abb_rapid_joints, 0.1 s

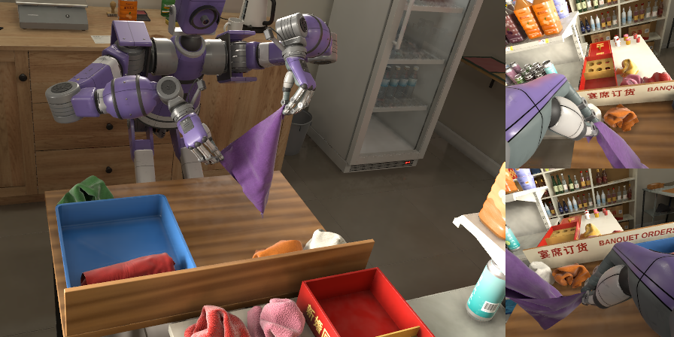R joints 108 48 -67 124 45 -69 110, 558 -41 203, 24 66 -72, 95 -31 3, 0, tips 13 41 125, 20 52 126, 4 49 125, -13 47 121. L joints 150 40 -85 94 81 -85 81, 593 119 356, 12 -31 -94, -94 -34 0, 0, tips 14 -41 125, 22 -51 126, 4 -48 126, -13 -47 121. Torso joints 337. Base. Camera 1686 -533 927, -75 40 -52, 38 91 16
T_ROB_R: MoveAbsJ [108.0,47.9,-67.0,124.4,45.1,-68.9,110.1], vmax, fine, tool0;
T_ROB_R: g_MoveTo 0.0;
T_ROB_R: Set_thumb [13.0,40.7,125.1];
T_ROB_R: Set_index [19.7,51.7,125.9];
T_ROB_R: Set_middle [4.2,49.4,125.4];
T_ROB_R: Set_ring [-12.7,46.8,121.3];
T_ROB_L: MoveAbsJ [150.1,40.3,-84.7,94.2,80.7,-85.2,81.2], vmax, fine, tool0;
T_ROB_L: g_MoveTo 0.0;
T_ROB_L: Set_thumb [13.9,-40.6,125.2];
T_ROB_L: Set_index [21.7,-51.4,126.0];
T_ROB_L: Set_middle [3.8,-48.4,125.9];
T_ROB_L: Set_ring [-12.8,-46.7,121.1];
Set_torso [337.0];
Set_base [0.0,0.0,0.0];

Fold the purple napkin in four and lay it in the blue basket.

T_ROB_R: MoveAbsJ [114.4,47.0,-67.1,121.1,55.4,-72.3,98.2], vmax, fine, tool0;
T_ROB_R: Set_thumb [16.4,61.4,117.1];
T_ROB_R: Set_index [19.4,37.9,120.1];
T_ROB_R: Set_middle [4.6,44.0,122.8];
T_ROB_R: Set_ring [-12.6,47.6,121.6];
T_ROB_L: MoveAbsJ [148.7,44.5,-83.5,97.0,82.6,-83.1,74.4], vmax, fine, tool0;
T_ROB_L: Set_thumb [16.6,-61.1,116.7];
T_ROB_L: Set_index [19.8,-37.7,120.1];
T_ROB_L: Set_middle [4.0,-43.0,123.3];
Set_base [-0.1,0.1,0.0];
